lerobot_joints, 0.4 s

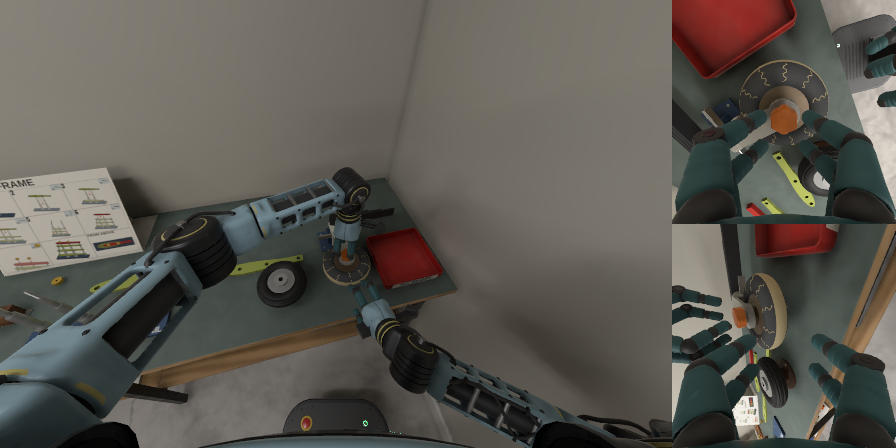R joints -3 43 -56 132 -24 -55 -124, 380 -66 913, 76 31 -57, -53 -21 -82, 57, tips 19 -37 131, 19 37 131, -19 36 131, -19 -37 131. L joints 72 2 -81 62 -110 89 -136, 513 -33 956, 0 0 -100, -96 27 0, 35, tips 19 26 131, 19 -25 131, -19 -25 131, -19 25 131. Torso joints 784. Base. Head 0 48. Camera 132 -1 1483, 67 0 -74, 0 -100 0
{"right_j1.pos": -3.5, "right_j2.pos": 42.8, "right_j3.pos": -55.9, "right_j4.pos": 131.5, "right_j5.pos": -23.9, "right_j6.pos": -54.7, "right_j7.pos": -123.5, "right_grip.pos": 51, "right_thumb_x.pos": 18.6, "right_thumb_y.pos": -36.8, "right_thumb_z.pos": 131.1, "right_index_x.pos": 18.6, "right_index_y.pos": 36.5, "right_index_z.pos": 131.3, "right_middle_x.pos": -18.6, "right_middle_y.pos": 36.4, "right_middle_z.pos": 131.3, "right_ring_x.pos": -18.6, "right_ring_y.pos": -37.0, "right_ring_z.pos": 131.2, "left_j1.pos": 71.9, "left_j2.pos": 1.7, "left_j3.pos": -80.7, "left_j4.pos": 62.4, "left_j5.pos": -110.0, "left_j6.pos": 88.8, "left_j7.pos": -136.1, "left_grip.pos": 31, "left_thumb_x.pos": 18.6, "left_thumb_y.pos": 26.1, "left_thumb_z.pos": 131.1, "left_index_x.pos": 18.6, "left_index_y.pos": -25.3, "left_index_z.pos": 130.6, "left_middle_x.pos": -18.6, "left_middle_y.pos": -25.3, "left_middle_z.pos": 130.6, "left_ring_x.pos": -18.6, "left_ring_y.pos": 25.3, "left_ring_z.pos": 130.6, "t1.pos": 784.1, "forward.pos": 0.0, "left.pos": 0.0, "turn_left.pos": 0.0, "pan.pos": 0.0, "tilt.pos": 48.0}

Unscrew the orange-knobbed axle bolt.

{"right_j1.pos": -3.5, "right_j2.pos": 42.8, "right_j3.pos": -55.9, "right_j4.pos": 131.5, "right_j5.pos": -23.9, "right_j6.pos": -54.7, "right_j7.pos": -123.5, "right_grip.pos": 52, "right_thumb_x.pos": 18.6, "right_thumb_y.pos": -36.7, "right_thumb_z.pos": 131.2, "right_index_x.pos": 18.6, "right_index_y.pos": 37.3, "right_index_z.pos": 131.4, "right_middle_x.pos": -18.6, "right_middle_y.pos": 37.3, "right_middle_z.pos": 131.4, "right_ring_x.pos": -18.6, "right_ring_y.pos": -37.3, "right_ring_z.pos": 131.4, "left_j1.pos": 70.6, "left_j2.pos": 0.9, "left_j3.pos": -81.7, "left_j4.pos": 60.4, "left_j5.pos": -110.8, "left_j6.pos": 86.8, "left_j7.pos": -136.9, "left_grip.pos": 15, "left_thumb_x.pos": 18.6, "left_thumb_y.pos": 14.7, "left_thumb_z.pos": 127.9, "left_index_x.pos": 18.6, "left_index_y.pos": -10.3, "left_index_z.pos": 126.4, "left_middle_x.pos": -18.6, "left_middle_y.pos": -10.3, "left_middle_z.pos": 126.4, "left_ring_x.pos": -18.6, "left_ring_y.pos": 10.3, "left_ring_z.pos": 126.4, "t1.pos": 784.1, "forward.pos": 0.0, "left.pos": 0.0, "turn_left.pos": 0.0, "pan.pos": -0.1, "tilt.pos": 48.0}
